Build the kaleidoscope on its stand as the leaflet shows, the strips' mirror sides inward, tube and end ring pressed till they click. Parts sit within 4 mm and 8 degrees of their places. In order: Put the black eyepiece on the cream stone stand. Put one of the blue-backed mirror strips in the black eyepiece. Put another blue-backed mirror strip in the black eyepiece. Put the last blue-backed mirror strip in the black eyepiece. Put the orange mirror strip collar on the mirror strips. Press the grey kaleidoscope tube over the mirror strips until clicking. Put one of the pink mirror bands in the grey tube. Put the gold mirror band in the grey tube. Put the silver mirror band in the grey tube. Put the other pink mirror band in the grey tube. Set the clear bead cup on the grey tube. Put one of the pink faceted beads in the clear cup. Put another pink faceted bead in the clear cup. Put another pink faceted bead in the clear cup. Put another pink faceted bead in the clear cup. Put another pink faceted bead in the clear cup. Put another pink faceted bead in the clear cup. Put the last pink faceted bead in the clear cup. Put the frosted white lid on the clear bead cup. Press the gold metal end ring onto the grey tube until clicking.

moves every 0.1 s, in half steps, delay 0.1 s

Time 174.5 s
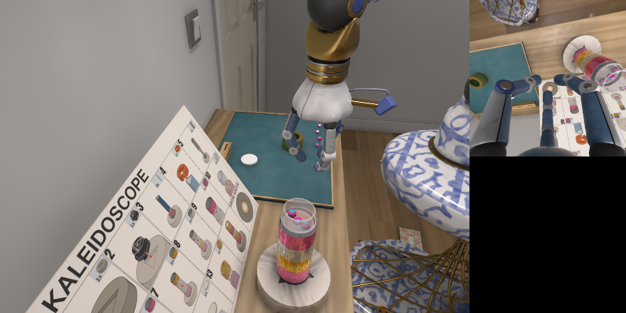C538 R533585359500600500419499441025t500480646i518510646m482510646e604499394

R530542597502516501500
R530542597502516501500
R530542595501514498500
R530542595501514498500
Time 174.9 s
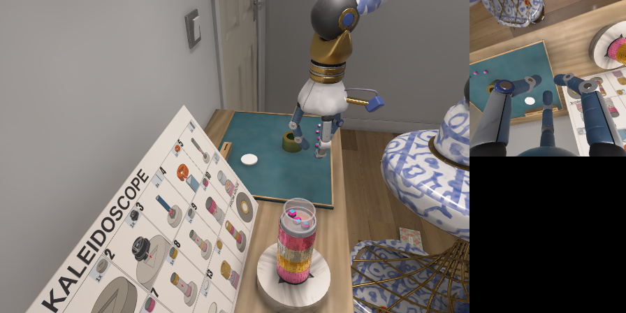C538 R540594380499600500413499451025t500480646i518510646m482510646e611496398

R530544597502516501500
R530544595502516501500
R530542595500516500500
R532542598501514498500
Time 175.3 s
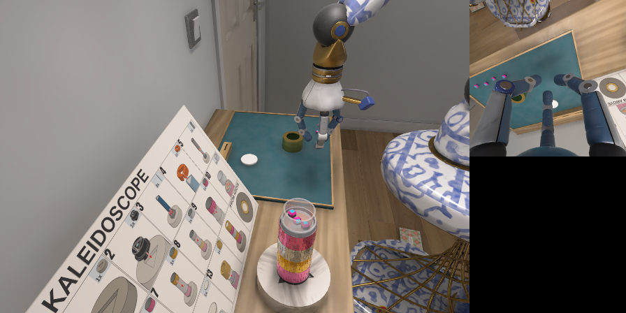C538 R546603400500600500408500461025t500480646i518510646m482510646e614495402

R532544598503514499500
R530548595502514501500
R528550588502514501500
R527550581502512501500
